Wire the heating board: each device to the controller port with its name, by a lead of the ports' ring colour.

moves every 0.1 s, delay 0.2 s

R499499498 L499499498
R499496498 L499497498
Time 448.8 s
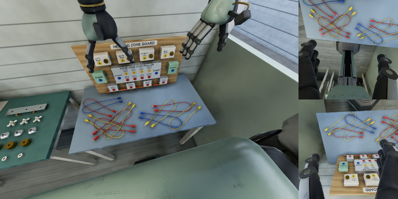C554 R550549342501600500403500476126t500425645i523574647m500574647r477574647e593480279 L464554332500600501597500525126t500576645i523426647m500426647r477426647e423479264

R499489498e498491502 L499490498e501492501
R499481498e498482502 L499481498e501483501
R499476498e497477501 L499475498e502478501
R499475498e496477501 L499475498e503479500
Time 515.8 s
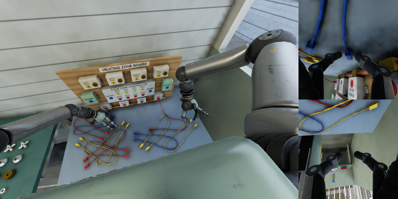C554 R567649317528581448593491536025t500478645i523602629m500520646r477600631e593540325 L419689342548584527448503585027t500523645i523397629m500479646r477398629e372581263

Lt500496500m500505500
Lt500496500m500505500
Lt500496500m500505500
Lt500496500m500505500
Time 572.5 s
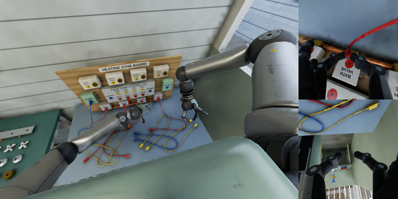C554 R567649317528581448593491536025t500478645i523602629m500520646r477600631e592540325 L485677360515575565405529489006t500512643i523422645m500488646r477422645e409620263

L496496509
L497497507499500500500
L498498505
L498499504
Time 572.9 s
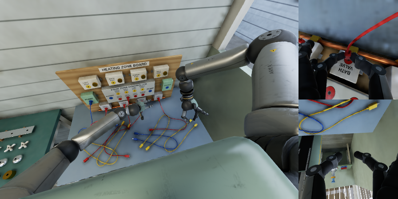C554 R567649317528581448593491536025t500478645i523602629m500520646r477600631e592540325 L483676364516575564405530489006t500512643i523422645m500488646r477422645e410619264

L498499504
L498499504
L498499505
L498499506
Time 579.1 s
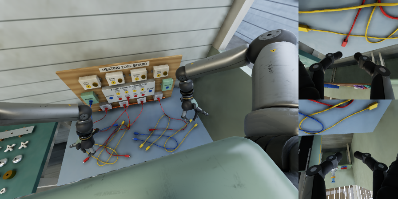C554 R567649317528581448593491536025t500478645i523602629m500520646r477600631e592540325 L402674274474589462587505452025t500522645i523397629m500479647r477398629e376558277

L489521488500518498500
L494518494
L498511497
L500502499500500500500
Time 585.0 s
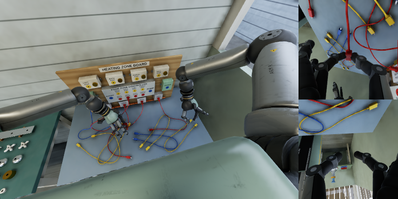C554 R567649317528581448593491536025t500478645i523602629m500520646r477600631e593540325 L458657316550586493475522594006t500514644i523423645m500490646r477423645e373571270

L531496526498461498500
L531496527498462498500
L531496529499461498500
L530497531500461497500
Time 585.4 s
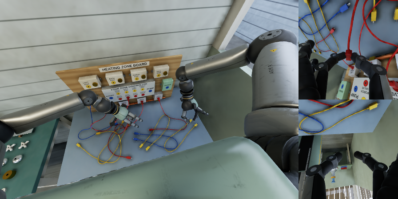C554 R567649317528581448593491536025t500478645i523602629m500520646r477600631e593540325 L472655330547585522424527559006t500514644i523423645m500490646r477423645e379580274

L528499532500463497500e538513526
L526499535500466498500e543509529
L522499539501473499500
L514500534501484499500
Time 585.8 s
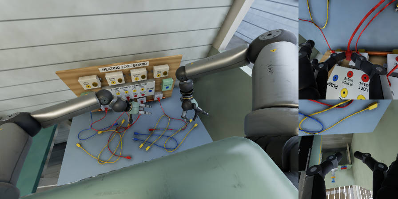C554 R567649317528581448593491536025t500478645i523602629m500520646r477600631e592540325 L483655343535584542406531516006t500514644i523423645m500490646r477423645e390585281

L506501526500492499500
L499501515500498500500t500467479m500549457
L498499505t500471483i500503502m500545465r500503501
Lt500476488i500507503m500539474r500507503
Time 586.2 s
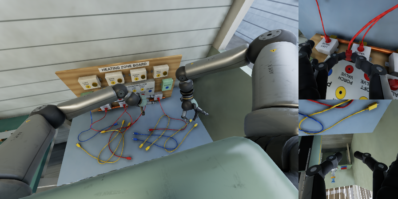C554 R567649317528581448593492536025t500478645i523602629m500520646r477600631e592540325 L489655358523584550406532489006t500514644i523422645m500490646r477423645e404587289

Lt500482492i500506502m500532481r500506502
Lt500484493i500501500m500529483r500501501
L499498501i500497499r500497499
L497496506
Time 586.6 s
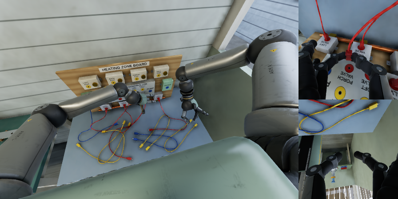C554 R567649317528581448593491536025t500478645i523602629m500520646r477600631e592540325 L489655359523584550406532490007t500514644i523428647m500490646r477428647e405587290

L495494509t500482492i500497499r500497499
L495493511499499500500
L496494511
L496496510
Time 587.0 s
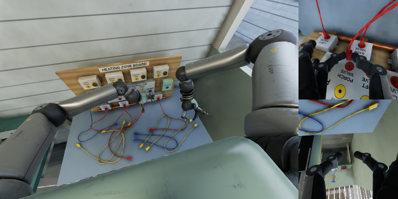C554 R567649317528581448593491536025t500478645i523602629m500520646r477600631e592540325 L488654363523584550406532490007t500515644i523425646m500490646r477424646e406585291

L496498507i500498499r500499499
L497499505
L498499504
L498499504
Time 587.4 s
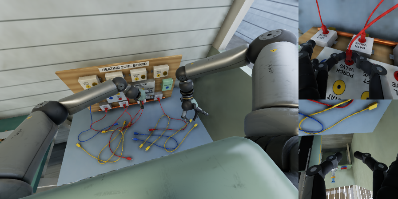C554 R567649317528581448593491536025t500478645i523602629m500520646r477600631e592540325 L487653367523584549406532489007t500515644i523424646m500490646r477423646e406584292

L498499505t500480491m500532481
L498499506t500477488m500536476
L498499507t500473485m500541470
L498500509t500470482m500545465
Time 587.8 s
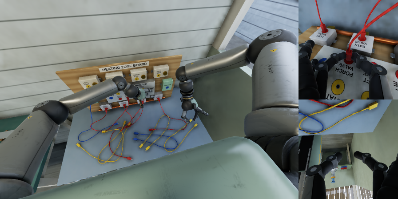C554 R567649317528581448593491536025t500478645i523602629m500520646r477600631e592540325 L486653369523584549406532489007t500515644i523422645m500490646r477423645e407584293

L497500510t500467479m500548459
L497500511t500464476m500551453
L498500510t500465477
Lt500465476m500551454
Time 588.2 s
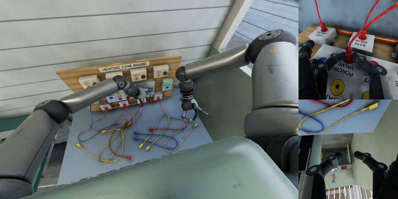C554 R567649317528581448593491536025t500478645i523602629m500520646r477600631e592540326 L486653371523584548406532489006t500514643i523422645m500490646r477422645e408584294

hold
hold
hold
L498499504
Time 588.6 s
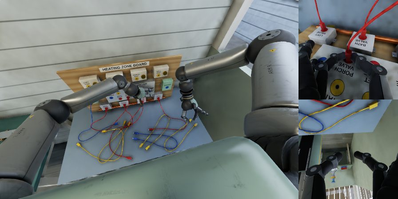C554 R567649318528581448593491536025t500478645i523602629m500520646r477600631e592540327 L486653372523584548406532489006t500513643i523422645m500489646r477422645e408584294

L499498501
L500498498e499497501
L500498496
L500498496
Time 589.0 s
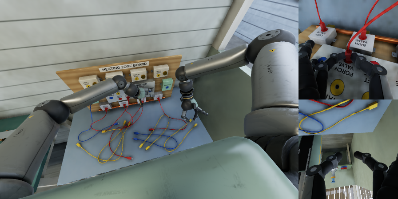C554 R567649317528581448593491536025t500478645i523602629m500520646r477600631e592540326 L486653370523584549406532489006t500513643i523422645m500489646r477422645e407584293

Lt500467479i500501500m500549458
Lt500471483i500502501m500545466r500502501
hold
Lt500476487i500500501m500538475r500501500
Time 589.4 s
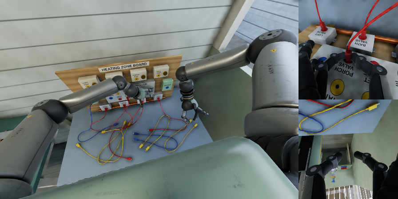C554 R567649316528581448593491536025t500478645i523602629m500520646r477600631e592540325 L486653369522584549406532488006t500513643i523423645m500489646r477422645e407583292

L500498497t500491497i500499500m500515494r500499500
L500498498t500500499m500501500
Lt500500499m500500499
Lt500500499m500500499
Lt500500499m500500499
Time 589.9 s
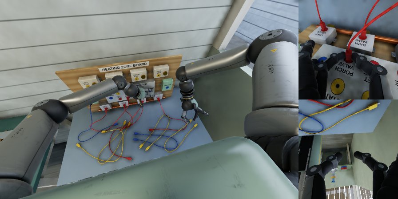C554 R567649316528581448593491536025t500478645i523602629m500520646r477600631e592540325 L486652369522584549406532489010t500516644i523423646m500488647r477422645e407583292

Lt500502500m500498500
Lt500506500i500492495m500492499r500492496
Lt500508501i500483490m500492500r500486492
Li500483490m500495500r500482488
R498499499 L499499498t500503501i500487491r500487491
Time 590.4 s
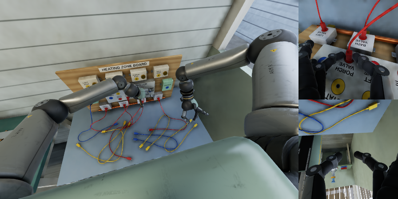C554 R567649317528581448593491536025t500478645i523602629m500520646r477600631e592540325 L486652369523584549406532489019t500519644i523419644m500483646r477418643e407583293

R493500499500503500500 L499495492t500500501i500490492r500490493
R487502499500507500500 L498490483500501500500t500498500i500492494r500493495
R477504498500516501500 L492485469500506500500i500495496r500495496
R469505498500525501500 L484482458501512500500t500499500i500497498
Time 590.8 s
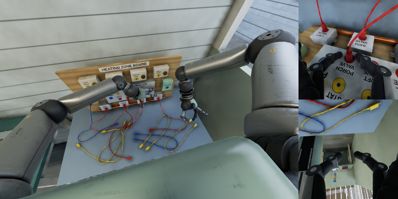C554 R565649317526581447594491533025t500478645i523602629m500520646r477600631e592540325 L486651367523584549406532489026t500524645i523402632m500480646r477401632e406583292

R463508499500532501500 L474484453501521501500
R461510498500535501500 L468489453501528502500
R460511498501535502500 L465492455502532502500
R459513498501536502500 L463494456502534502500e455485461
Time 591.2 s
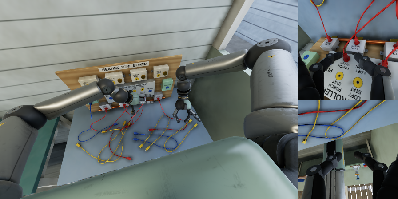C554 R549653316499581441599492488025t500478645i523602629m500520646r477600631e597548324 L477644348534584542406530516025t500522645i523397629m500480646r477398629e387580281

R461514498501535502500 L462497459502534501500e462484462
R461517498501535502500 L461498460502534501500e468484464
R460519498501535502500 L460499461502535501500e474483468
R460522497501535501500 L460500463503536500500
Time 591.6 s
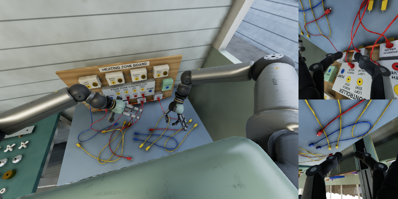C554 R533659316472581449584494445025t500478645i523602629m500520646r477600631e604555320 L463643332547584527421527556025t500522645i523397629m500480646r477397629e373575268

R461526497501535501500 L460501464503536499500
R463531497502533501500e500527494 L460502464503535500500
R468537497502526501500 L459502465502536500500
R475539498501518501500 L460502466502536499500
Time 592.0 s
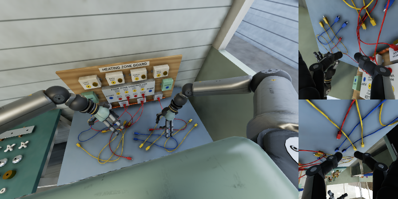C554 R514672316449582473540496409025t500478645i523602629m500520646r477600631e609569314 L445644313555584501466522591025t500522645i523397629m500480646r477397629e362567254

R486533498501510501500 L461503468502536498500
R494523498 L461504468502537498500e502481508
R499511499 L463503468502537498500e504471514
L464503469502537498500e506469519
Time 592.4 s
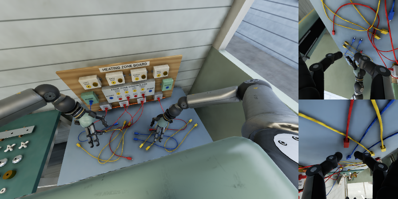C554 R507685316445581483524497403025t500478645i523602629m500520646r477600631e605578314 L430645300551583478512519598025t500522645i523397629m500480646r477397629e361564252

L463503469502538497500e510467520
L464503471501537497500e512470522
L465504472500538498500e513480522
L467504474500539497500e512486520
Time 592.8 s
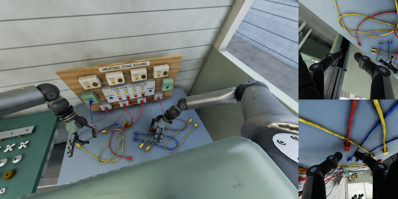C554 R506686316444581484524497403025t500478645i523602629m500520646r477600631e604579314 L411646285534582454567514573025t500522645i523397629m500480646r477397629e364547260

L474503478500537497500
L480502482500534497500e513489518
L488501488500526498500e514486518
L495500494500517499500
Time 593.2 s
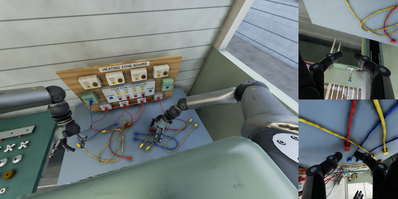C554 R507686316444582484524497403025t500478645i523602629m500520646r477600631e604579314 L400648276511581443594510533025t500522645i523397629m500480646r477397629e367544265

L499500498500508500500
hold
hold
hold
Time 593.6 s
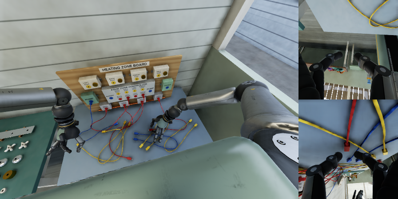C554 R506687316444581484524497403025t500478645i523602629m500520646r477600631e604579314 L397649274499581441599509511025t500522645i523397629m500480646r477397629e371540269

hold
L502499499
hold
hold
